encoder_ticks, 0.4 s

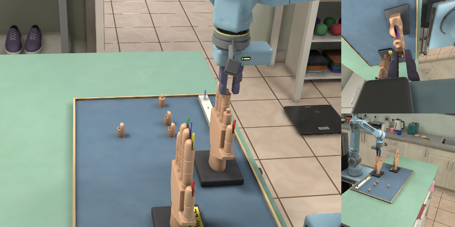R joints -3 0 -18 103 -27 92 47, 413 -92 216, 0 0 -100, -100 -1 0, 14. Torso joints 407. Camera 676 782 688, -15 -85 -51, -99 15 5
2011,2051,1843,3217,1741,3093,2585,14,407

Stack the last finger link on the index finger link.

2012,2054,1843,3193,1730,3121,2572,14,407
